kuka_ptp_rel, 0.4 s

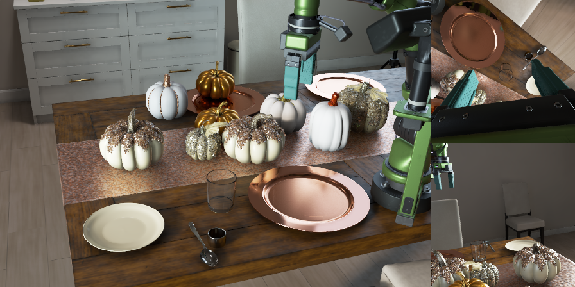R joints -50 11 3 68 -46 127 7, 237 299 1149, 0 0 -100, 0 100 0, 94. Camera -71 1332 1552, 39 -80 -46, -89 -45 2

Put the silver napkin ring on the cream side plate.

PTP_REL {A1 1.97, A2 -0.65, A3 1.09, A4 11.27, A5 13.24, A6 -23.91, A7 2.28}
GRIP(74.0)
